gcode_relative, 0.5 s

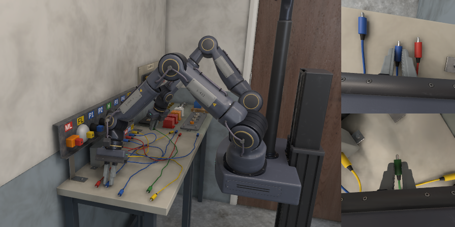R 554 -232 54, 35 -21 -91, -50 -87 0, 12. L 545 306 16, -3 41 -91, 100 6 0, 13. Base. Camera 81 1189 571, 24 -93 -28, -96 -26 3

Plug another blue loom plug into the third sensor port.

T1 G91 G1 X-5.7 Y98.1 Z38.3 A0.0 B0.0 C18.3 S0.0
T2 G91 G1 X0.0 Y0.0 Z0.0 A0.0 B0.0 C0.0 S0.2
